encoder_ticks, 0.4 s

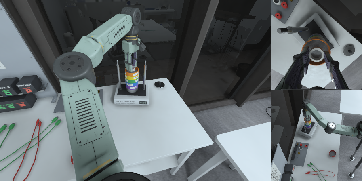R joints -21 110 87 61 73 103 100, 833 -121 1005, 0 0 -100, 61 -79 0, 38. Torso joints 618. Base. Head -12 42. Camera 238 -17 1355, 73 -15 -67, -21 -98 0
1807,3304,3036,2745,2883,3214,3184,38,618,0,0,2048,1911,2525

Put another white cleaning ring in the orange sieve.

1796,3289,3042,2771,2890,3195,3174,28,618,0,0,2048,1912,2525
